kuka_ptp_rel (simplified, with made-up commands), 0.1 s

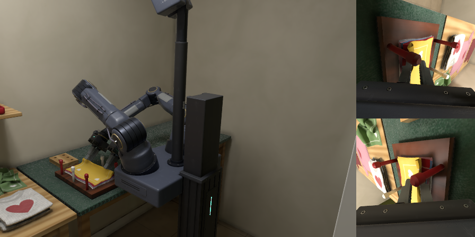R joints 10 77 43 93 -53 21 -128, 456 145 75, 0 71 -71, 0 -71 -71, 16. L joints -9 69 29 119 -72 89 105, 295 144 76, -1 71 -71, 0 71 71, 16. Torso joints 573. Base. Camera -721 878 680, 60 -76 -27, -78 -63 4

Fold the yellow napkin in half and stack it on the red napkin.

R: PTP_REL {A1 0.36, A2 -0.32, A3 0.23, A4 0.30, A5 0.10, A6 0.22, A7 -0.13}
L: PTP_REL {A1 -0.34, A2 -0.29, A3 0.38, A4 -0.18, A5 0.61, A6 0.32, A7 -0.19}
